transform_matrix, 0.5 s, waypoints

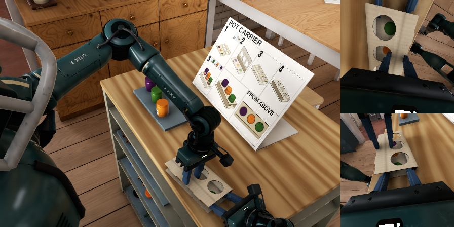R 501 71 16, -29 84 -46, 94 33 0, 46. L 446 149 47, -14 -5 -99, -93 -32 14, 33. Camera 226 -325 769, 23 70 -68, 95 -30 0
right matrix: -0.156 0.943 -0.293 0.501 0.430 0.332 0.839 0.071 0.889 0.004 -0.458 0.016; gripper: 0.046
left matrix: 0.328 -0.935 -0.136 0.446 -0.945 -0.324 -0.049 0.149 0.002 0.145 -0.989 0.047; gripper: 0.033

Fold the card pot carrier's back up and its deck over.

right matrix: -0.159 0.945 -0.287 0.501 0.472 0.328 0.818 0.067 0.867 -0.006 -0.498 -0.001
left matrix: 0.327 -0.941 -0.093 0.435 -0.945 -0.325 -0.035 0.145 0.003 0.099 -0.995 0.042; gripper: 0.032
